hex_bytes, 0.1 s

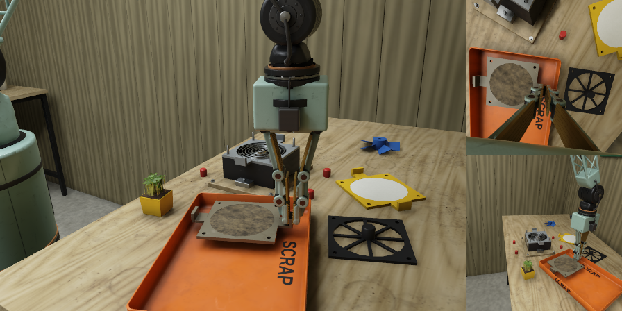R 90 356 652, 0 100 0, 98 0 -21, 5. Base. Camera 408, -2 35 94, 100 5 0

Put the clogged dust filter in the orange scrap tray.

7FD803834800800800FFF800800800
